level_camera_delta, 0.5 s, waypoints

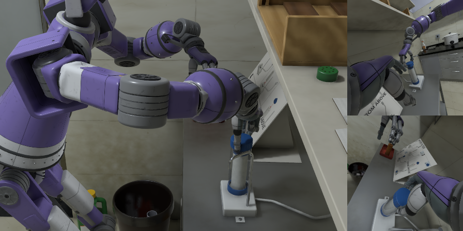R 183 696 1099, -1 100 -1, 42 1 91, 50, tips 16 14 125, 24 79 125, 7 79 125, -10 42 57. L 84 655 1319, -2 87 -50, -55 41 73, 80, tips 15 1 125, 24 -94 126, 6 -94 125, -10 -40 66. Base. Camera 890, 0 49 87, 100 0 0

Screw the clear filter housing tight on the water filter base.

R499500499500577500485t501525495i498486498m499485496r500501499 L501501500500500500499t500500500i500500500m500500500r500500500 B500500500
